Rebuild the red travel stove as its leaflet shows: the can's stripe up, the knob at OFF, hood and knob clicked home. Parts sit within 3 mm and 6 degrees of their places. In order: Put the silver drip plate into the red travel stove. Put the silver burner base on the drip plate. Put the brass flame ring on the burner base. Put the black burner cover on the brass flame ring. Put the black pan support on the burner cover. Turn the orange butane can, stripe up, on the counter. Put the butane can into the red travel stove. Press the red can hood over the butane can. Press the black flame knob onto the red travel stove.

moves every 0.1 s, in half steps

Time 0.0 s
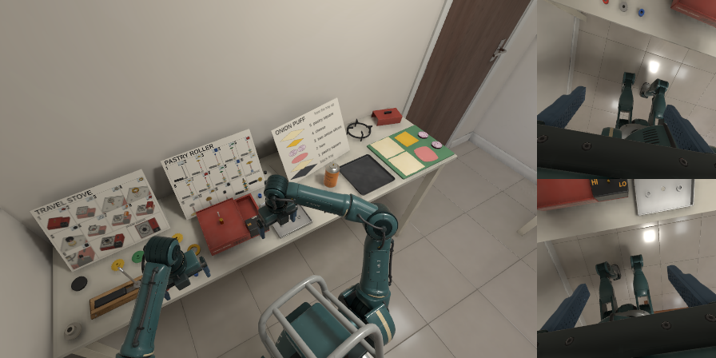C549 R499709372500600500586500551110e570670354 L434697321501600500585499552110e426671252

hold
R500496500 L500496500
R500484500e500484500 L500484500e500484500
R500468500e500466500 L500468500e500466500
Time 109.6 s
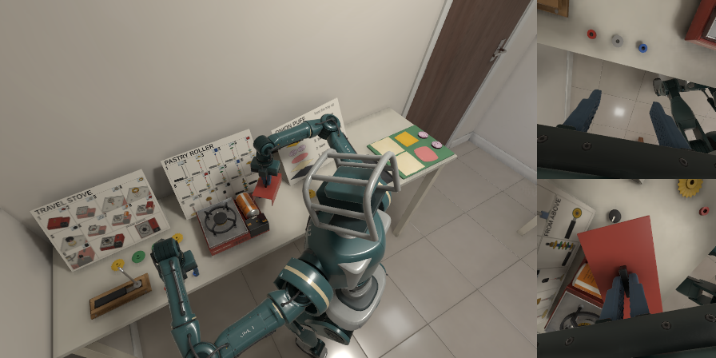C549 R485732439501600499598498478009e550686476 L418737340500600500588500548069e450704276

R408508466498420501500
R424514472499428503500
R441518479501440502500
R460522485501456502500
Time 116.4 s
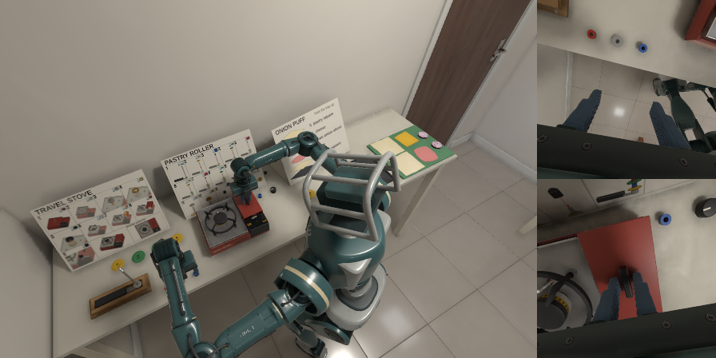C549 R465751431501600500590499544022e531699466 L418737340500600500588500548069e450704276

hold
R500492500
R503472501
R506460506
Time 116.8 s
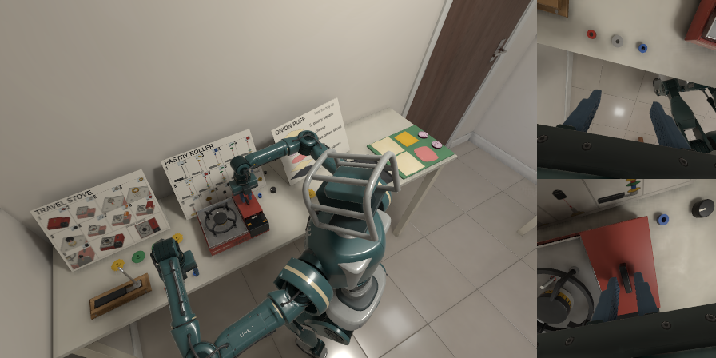C549 R465747431501600500590499544022e531697466 L418737340500600500588500548069e450704276

R517462515500496500500
R533474531500484500500
R555486554500462500500
R570500570500446500528
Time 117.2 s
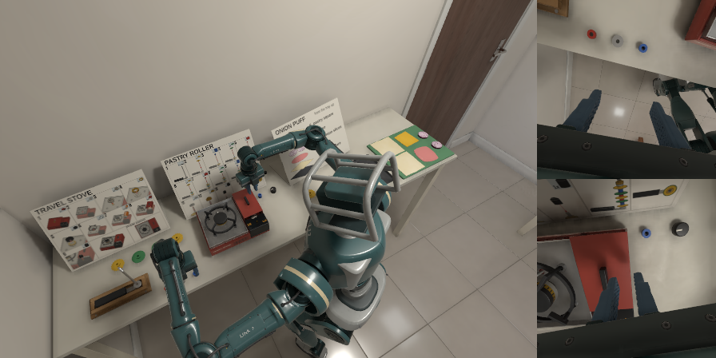C549 R474742440501600500579500561023e539695472 L418737340500600500588500548069e450704276

R575514579500442500500
R572530580500442500500
R567544578500442500500
R557554566500448500500
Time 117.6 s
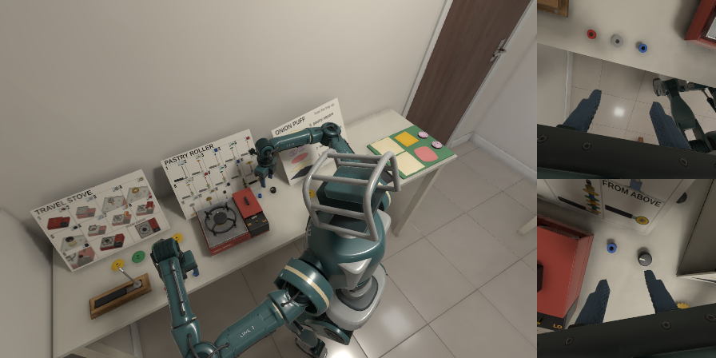C549 R489750457500600500547500588050e557701483 L418737340500600500588500548069e450704276

R539560551500458500500
R523556533502470499500
R511544515502484499500
R506530506e507506502
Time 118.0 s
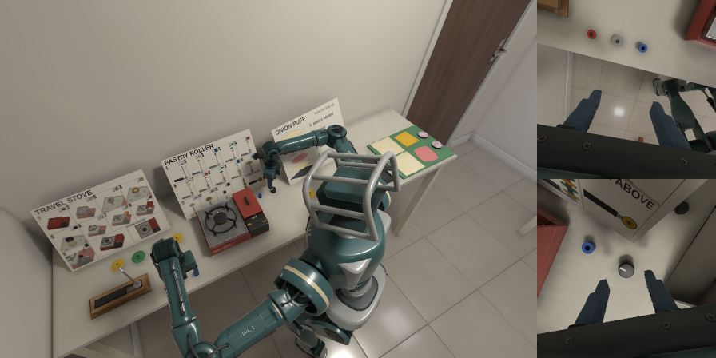C549 R493760463500600500530500596050e565707486 L418737340500600500588500548069e450704276

R501518504
R501508502500500500500
hold
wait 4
R497500499
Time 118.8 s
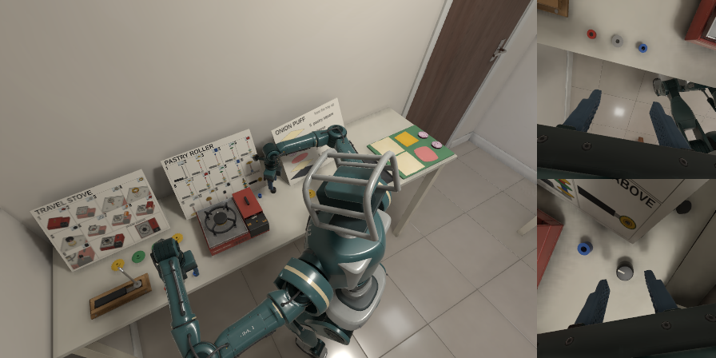C549 R493762463500600500529500596050e565707486 L418737340500600500588500548069e450704276

hold
hold
hold
R501524497500494500500
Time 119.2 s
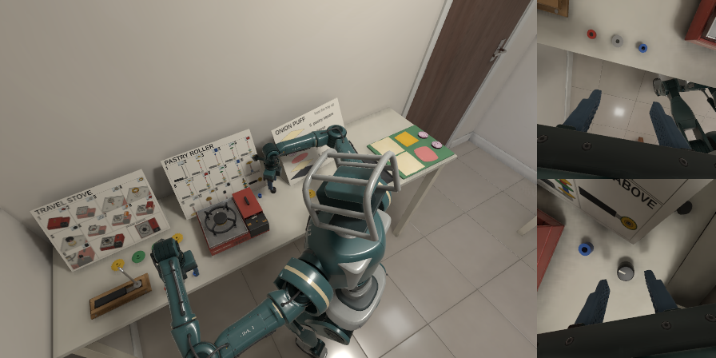C549 R493762463500600500529500596050e565707486 L418737340500600500588500548069e450704276

R503546495500490500500
R503552497
R500542500
R500528500
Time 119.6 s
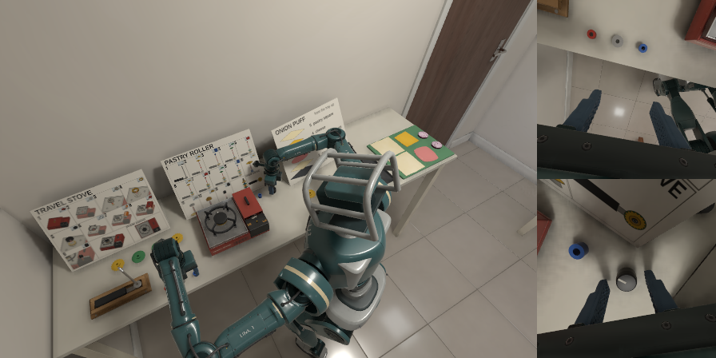C549 R493771462500600500525500597050e565711486 L418737340500600500588500548069e450704276

R499516498
hold
R500502500
R500500500500500500460
R500500500500500500460
R500500500500500500460
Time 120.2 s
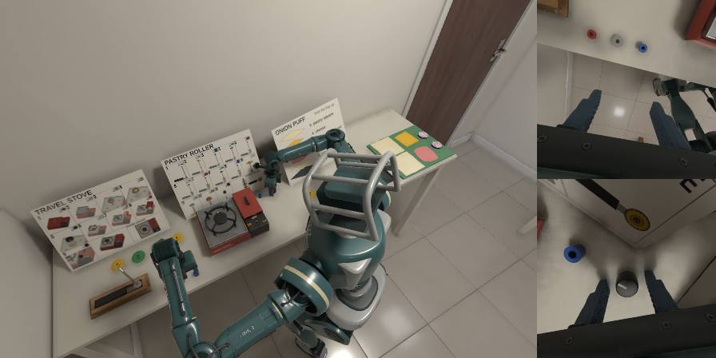C549 R493774462500600500525500597050e565712486 L418737340500600500588500548069e450704276

hold
hold
R500500500500500500460
R500500500500500500464
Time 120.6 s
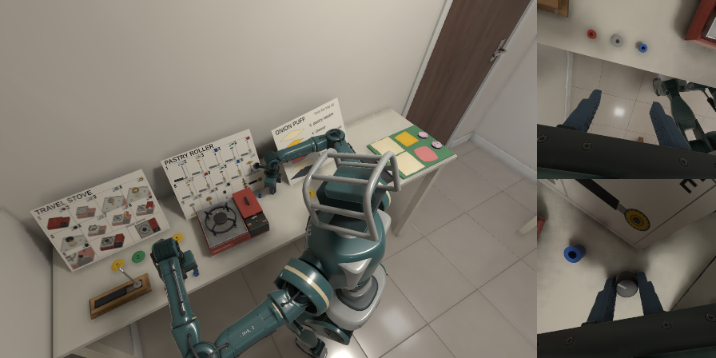C549 R493774462500600500525500597030e565712486 L418737340500600500588500548069e450704276

hold
hold
hold
R499472498500502500500
R498442492500508500500
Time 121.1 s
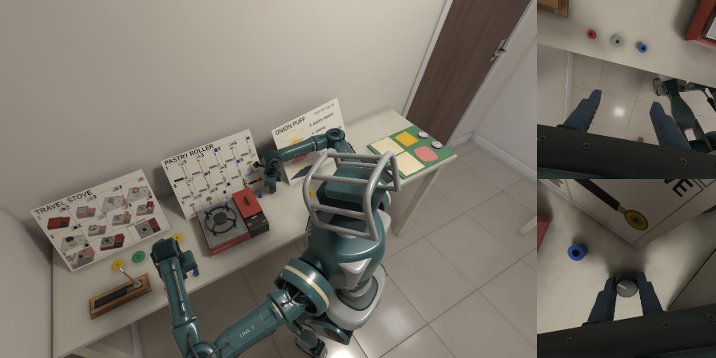C549 R493770462500600500526500596029e565712486 L418737340500600500588500548069e450704276

R490418474500526500500
R479408454500546500500
R471412436500562500500e452448482
R469422422500572500500e444450476
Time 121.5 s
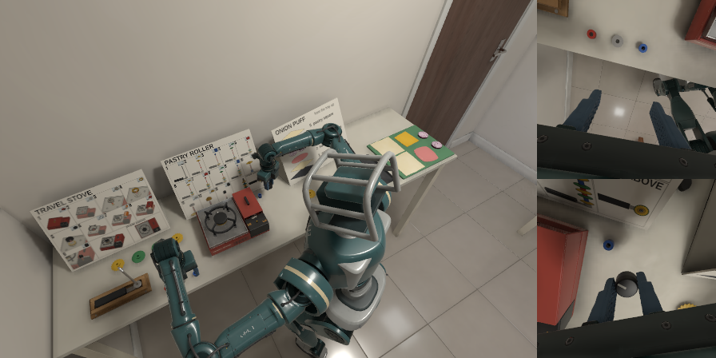C549 R489752451500600500560500580029e559703484 L418737340500600500588500548069e450704276

R467436410500576500500e435456468
R464450400498576501500
R465468398498576501500
R467482397498576501500
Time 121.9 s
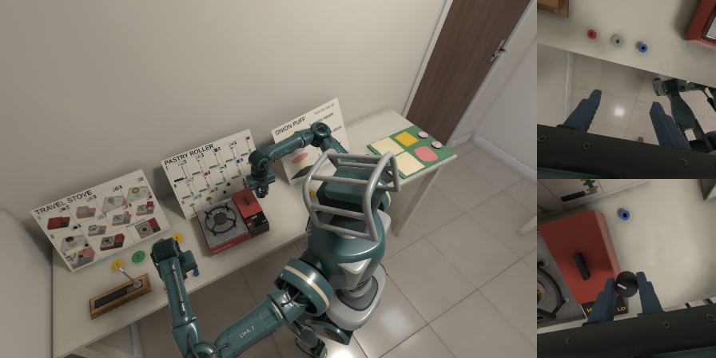C549 R482742430500600501593500536029e544694475 L418737340500600500588500548069e450704276

R473496402500576500500
R478508410500574500500
R483514428499566503500
R489518447499554503500
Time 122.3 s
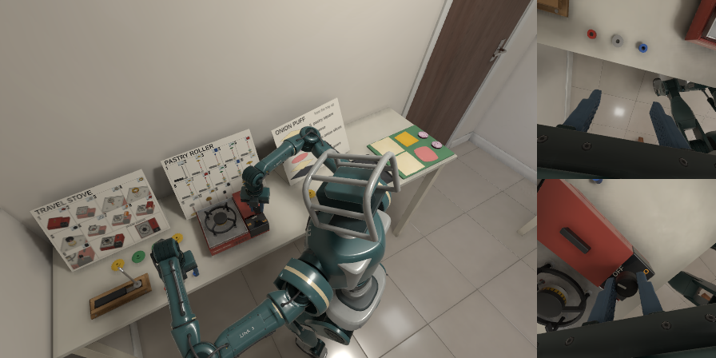C549 R478743414500600501600500490029e532691466 L418737340500600500588500548069e450704276

R493516464501538502500
R494512475500526500500
R497508484500514500500
R499506492498508501500
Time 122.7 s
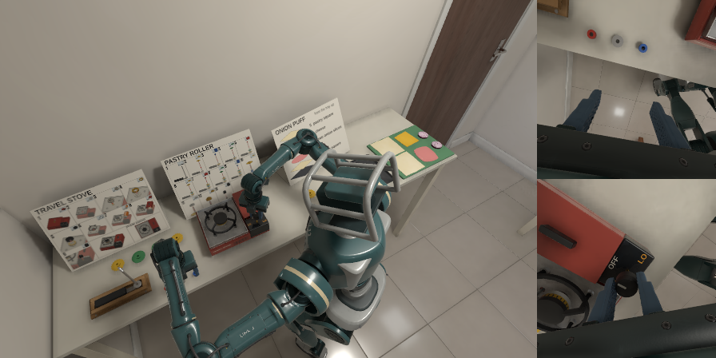C549 R477746407500600501595500469029e529691462 L418737340500600500588500548069e450704276

R499504496
hold
R500500500
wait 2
R500504500
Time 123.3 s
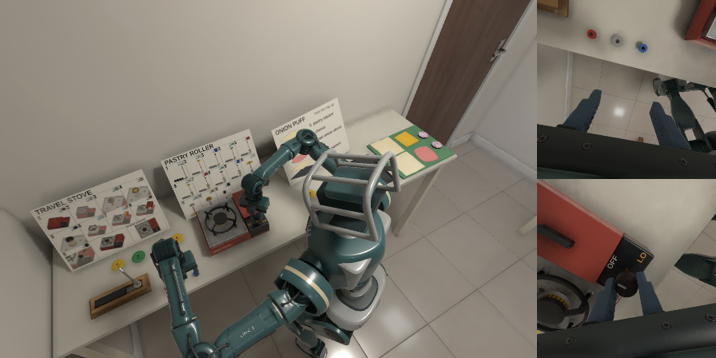C549 R477747407500600500595500468029e529692462 L418737340500600500588500548069e450704276

R500508500
R500510500
R500508500
R500508500
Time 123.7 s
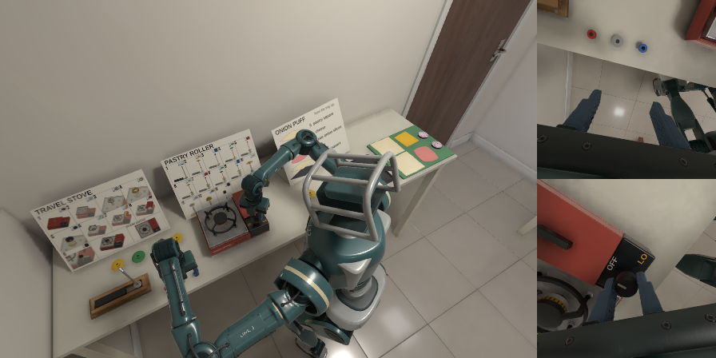C549 R477748407500600500595500468029e529693462 L418737340500600500588500548069e450704276

R502510499500502500500
R502510499
R500510500
R500508500
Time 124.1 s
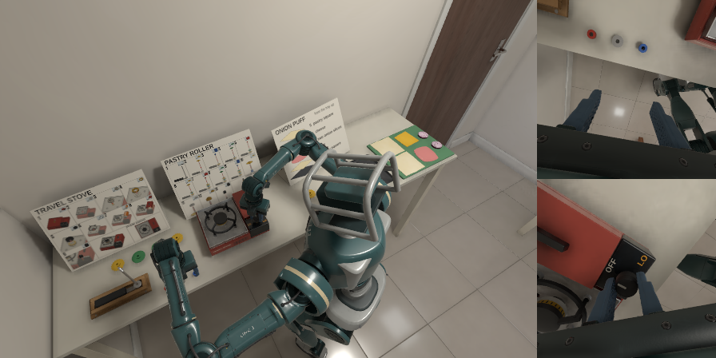C549 R477750407500600500594500467029e528694462 L418737340500600500588500548069e450704276

R500508500
R500510500
R500510500
R500510500
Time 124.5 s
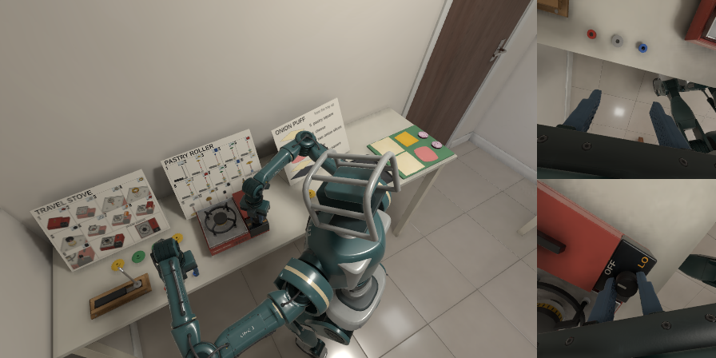C549 R477752407500600500594500467029e528695463 L418737340500600500588500548069e450704276

R500508500
R500508500
R500510500
R500510500
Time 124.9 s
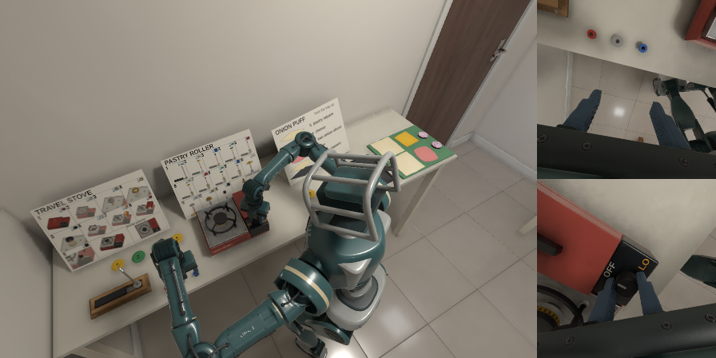C549 R477754407500600500594500467029e528696463 L418737340500600500588500548069e450704276

R500508500
R500508500
R500512500
hold
R500500500
hold
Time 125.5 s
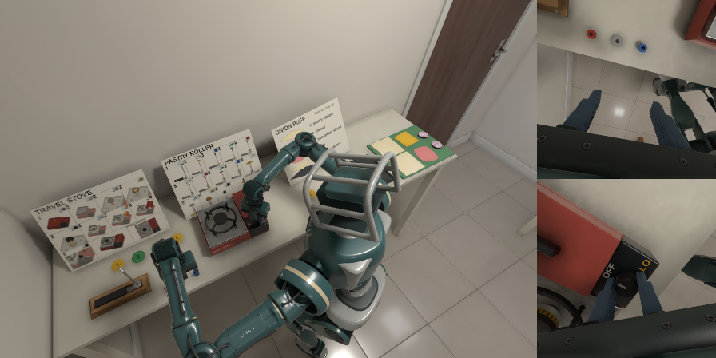C549 R477755407500600500594500467029e528696463 L418737340500600500588500548069e450704276

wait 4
R500504500
R500508500
R500512500
R500516500
R500518500
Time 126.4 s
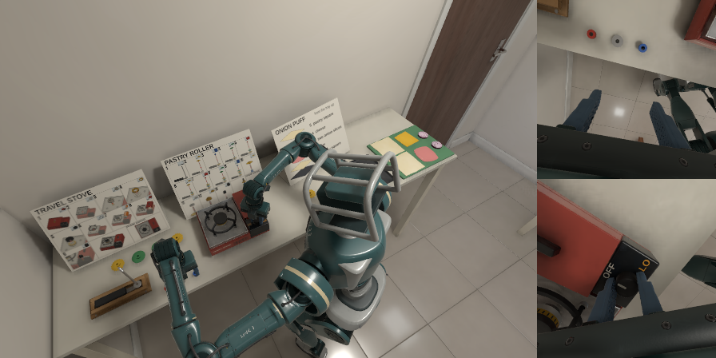C549 R477755407500600500594501467029e528696463 L419737340500600500588500548069e450704276

R500520500501500497500
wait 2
R500512500
R500506500
R502502499
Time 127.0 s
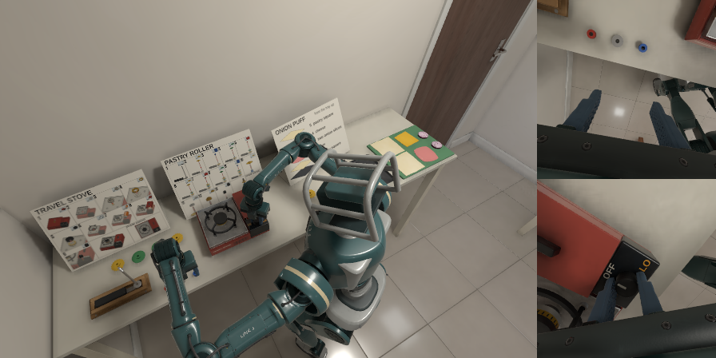C549 R477755407500600501594500467029e528696462 L418737340500600500588500548069e450704276

R502498499
R500496500
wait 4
R500500500500500500500
hold
hold
hold
R500500500500500500513
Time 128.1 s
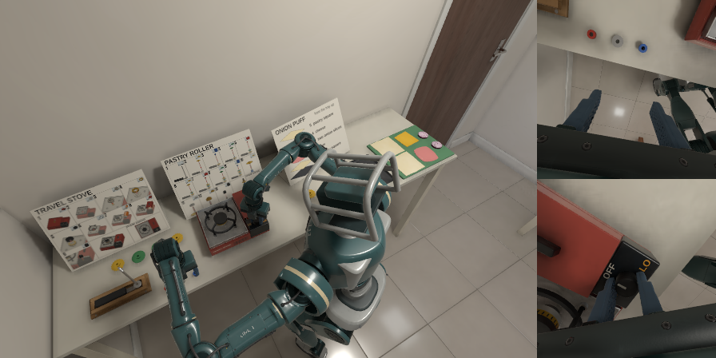C549 R477755407500600501594500467029e528696463 L418737340500600500588500548069e450704276

hold
hold
hold
R500490500
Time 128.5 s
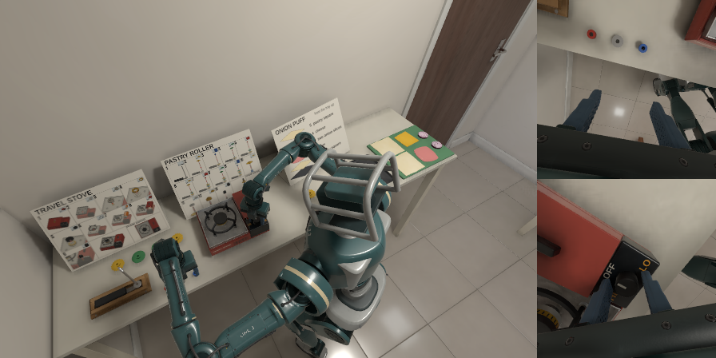C549 R477755407500600501594500467042e528696462 L418737340500600500588500548069e450704276

R502466499
R505442496
R513420489
R522414483
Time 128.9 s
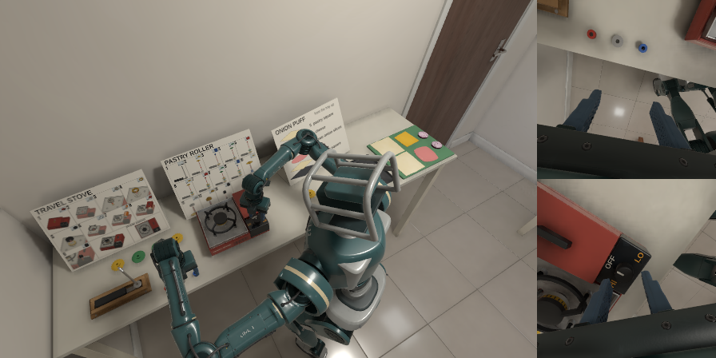C549 R478744406500600501594500467042e529690462 L418737340500600500588500548069e450704276

R528428476
R528448476499500498538
R522466483
R515480489
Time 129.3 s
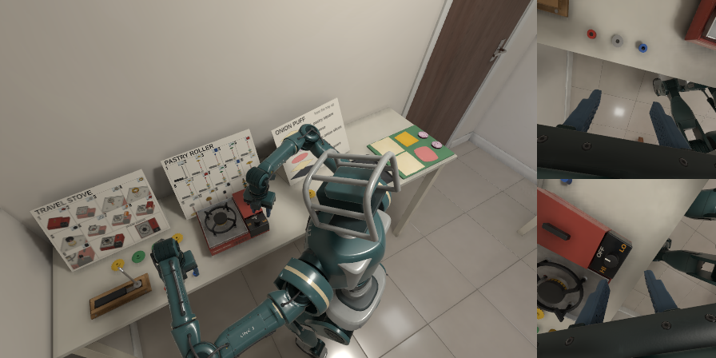C549 R484732402500600501594500467055e530684460 L418737340500600500588500548069e450704276

R508490493
R505494496
hold
hold
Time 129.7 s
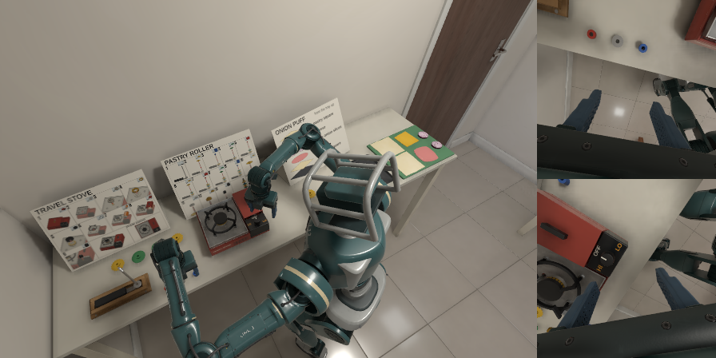C549 R485730401501600501594500467080e531683460 L418737340500600500588500548069e450704276

hold
hold
hold
hold
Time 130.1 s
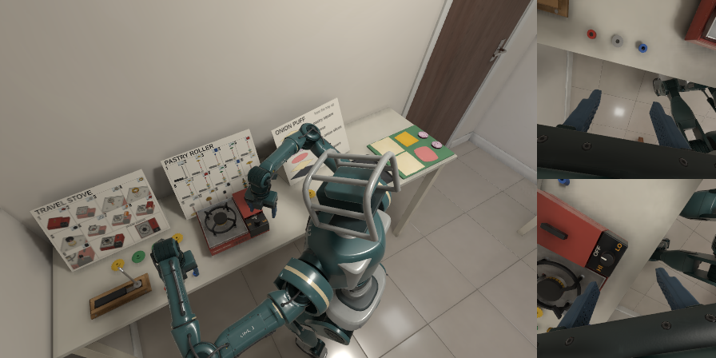C549 R485730401501600501594500467080e531683460 L418737340500600500588500548069e450704276

hold
hold
hold
hold
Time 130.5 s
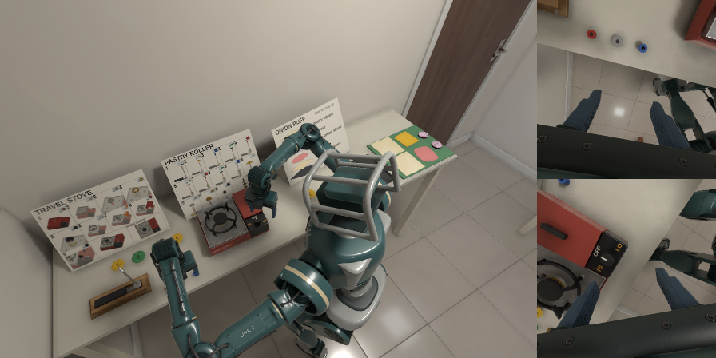C549 R485730401501600501594500467080e531683460 L418737340500600500588500548069e450704276

done
